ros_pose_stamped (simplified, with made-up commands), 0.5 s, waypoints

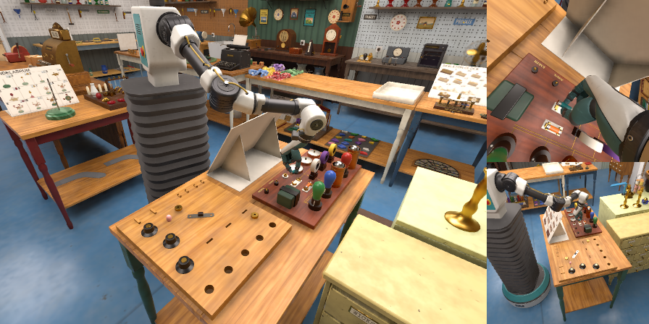R 280 -621 71, 10 -29 -95, -32 89 -31, 0, tips 15 36 124, 16 58 125, 7 45 63, -10 43 56, -22 42 51. Base. Camera -309 -1224 597, 44 74 -51, 86 -51 1
pose: {position: {x: 0.2799, y: -0.6212, z: 0.0706}, orientation: {x: -0.169, y: 0.973, z: -0.155, w: 0.023}}
gripper: {position: 0.0004}
thumb: {thumb_x: 0.0151, thumb_y: 0.0357, thumb_z: 0.1238}
index: {index_x: 0.0162, index_y: 0.0576, index_z: 0.1250}
middle: {middle_x: 0.0069, middle_y: 0.0447, middle_z: 0.0626}
ring: {ring_x: -0.0104, ring_y: 0.0432, ring_z: 0.0556}
little: {little_x: -0.0219, little_y: 0.0420, little_z: 0.0507}
base: {forward: 0.0000, left: 0.0000, turn_left: 0.000}

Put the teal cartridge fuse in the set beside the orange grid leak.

pose: {position: {x: 0.2773, y: -0.6210, z: 0.0717}, orientation: {x: -0.169, y: 0.973, z: -0.156, w: 0.024}}
gripper: {position: 0.0002}
thumb: {thumb_x: 0.0171, thumb_y: 0.0467, thumb_z: 0.1208}
index: {index_x: 0.0177, index_y: 0.0477, index_z: 0.1214}
middle: {middle_x: 0.0068, middle_y: 0.0448, middle_z: 0.0633}
ring: {ring_x: -0.0107, ring_y: 0.0436, ring_z: 0.0553}
little: {little_x: -0.0211, little_y: 0.0410, little_z: 0.0514}
base: {forward: 0.0156, left: -0.0042, turn_left: 0.000}
